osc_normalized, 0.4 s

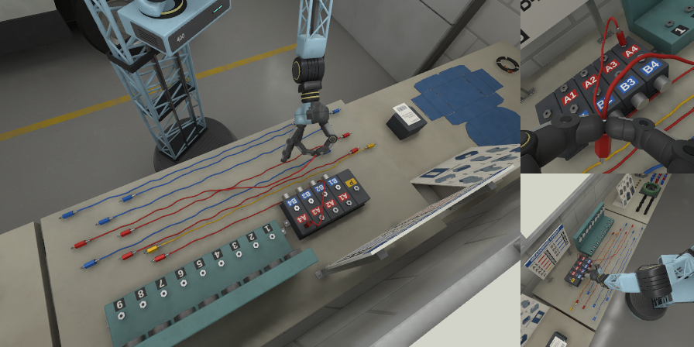R 751 -87 171, 56 -56 -62, -83 -42 -37, 0, tips 0 -15 159, 30 103 172, 0 8 161, -30 103 172. Base. Camera 796 -588 907, -19 40 -89, 84 54 6

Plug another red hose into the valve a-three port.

[0.102, -0.223, 0.050, -0.394, -0.056, 0.203, 0.99, 0.000, 0.009, -0.009, 0.000, -0.008, 0.006, 0.000, -0.016, -0.019, 0.000, -0.015, 0.006, 0.000, 0.000, 0.000]
